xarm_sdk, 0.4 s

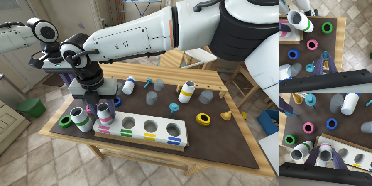R 390 135 941, 0 0 -100, 1 -100 0, 52. L 523 298 945, 0 0 -100, -1 100 0, 17. Base. Head 0 46. Camera 151 0 1309, 70 0 -72, 0 -100 0
right.set_servo_cartesian([390.4, 135.0, 941.1, -179.7, -0.1, 0.5])
right.set_gripper_position(342)
left.set_servo_cartesian([522.8, 298.4, 944.9, -180.0, 0.1, -179.2])
left.set_gripper_position(114)
base.move(0.0, 0.0, 0.0)
head.move(0.1, 45.7)

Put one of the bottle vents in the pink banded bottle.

right.set_servo_cartesian([389.9, 134.8, 941.0, -179.7, -0.1, 0.5])
right.set_gripper_position(442)
left.set_servo_cartesian([523.0, 298.4, 944.9, -180.0, 0.1, -179.2])
left.set_gripper_position(62)
base.move(0.1, 0.0, 0.0)
